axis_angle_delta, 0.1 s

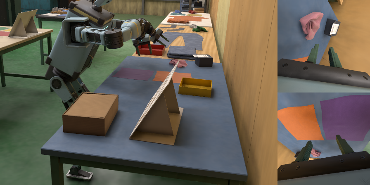R 458 -96 175, 24 33 -91, -97 2 -24, 70. L 581 253 181, 80 19 -57, 56 14 82, 30. Base. Camera 682 -2207 662, -11 93 -34, 99 13 3

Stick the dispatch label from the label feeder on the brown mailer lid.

right position: 0.0 -0.1 0.0
left position: 0.0 -0.1 0.0
base: 0.3 1.1 0.0
